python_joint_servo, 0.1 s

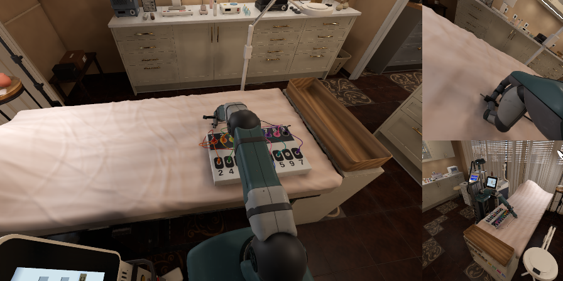R joints 5 72 57 12 16, 813 -38 0, 5 17 -98, 95 -30 0, 0, tips 18 35 106, 19 55 108, 7 44 64. Torso joints 620. Base. Head -12 49. Camera 17 156 798, 64 -14 -75, -21 -98 0
arm.servo_j([0.083, 1.260, 1.002, 0.217, 0.285])
arm.gripper.move(0.000)
arm.move_thumb(0.018, 0.035, 0.106)
arm.move_index(0.019, 0.055, 0.108)
arm.move_middle(0.007, 0.044, 0.064)
torso.move(0.620)
base.move(0.000, 0.000, 0.000)
head.move(-0.214, 0.854)

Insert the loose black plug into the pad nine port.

arm.servo_j([0.089, 1.190, 1.060, 0.233, 0.243])
arm.move_thumb(0.021, 0.056, 0.092)
arm.move_index(0.024, 0.035, 0.093)
arm.move_middle(0.007, 0.045, 0.064)
